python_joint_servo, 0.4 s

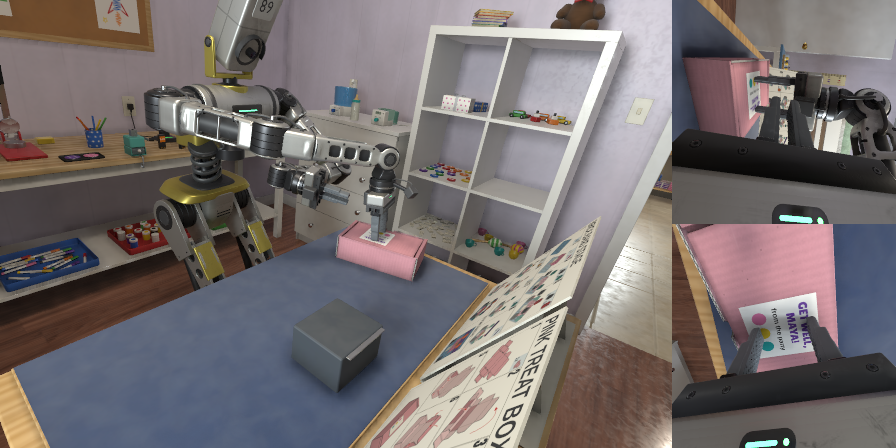R joints 86 -9 -95 40 -93 81 42, 561 47 88, 9 1 -100, 13 -99 0, 56. L joints 48 16 -90 118 -36 -115 -15, 438 54 151, 95 27 -13, 17 -13 98, 11. Torso joints 343. Base. Camera 891 -786 494, -45 80 -41, 84 53 11
right.servo_j([1.499, -0.151, -1.651, 0.701, -1.624, 1.409, 0.736])
right.gripper.move(0.056)
left.servo_j([0.845, 0.277, -1.569, 2.053, -0.633, -2.011, -0.262])
left.gripper.move(0.011)
torso.move(0.343)
base.move(0.000, 0.000, 0.000)

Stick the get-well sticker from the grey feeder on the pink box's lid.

right.servo_j([1.517, -0.144, -1.644, 0.717, -1.617, 1.424, 0.739])
left.servo_j([0.845, 0.276, -1.570, 2.053, -0.634, -2.011, -0.262])
